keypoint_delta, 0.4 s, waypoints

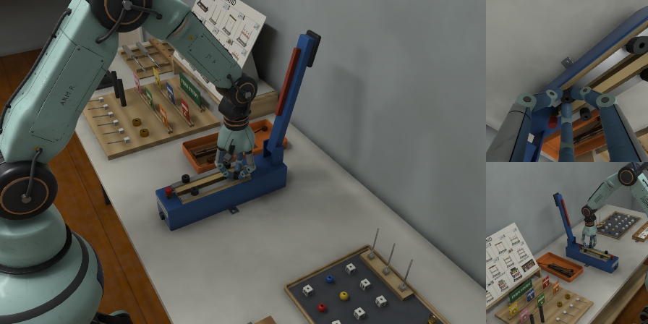R -15 760 918, 0 100 0, -76 0 65, 16, tips 0 -16 147, 13 8 146, -14 8 146. Base. Camera 863, 0 62 78, 100 0 0

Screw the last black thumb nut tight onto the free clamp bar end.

R500500500486500509512500492t500514493i484490490m517491490 B500500500
